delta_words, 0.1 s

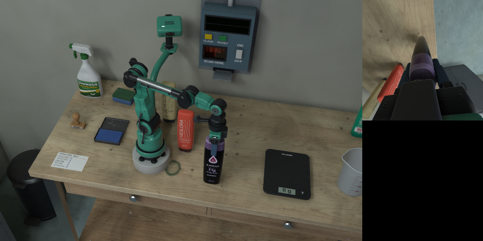R 117 994 898, 0 100 0, -20 0 -98, 40. Camera 1215, 0 70 72, 100 0 0

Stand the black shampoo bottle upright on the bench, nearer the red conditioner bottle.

R left 30 down 9 away 29 tipaway 0 close 40
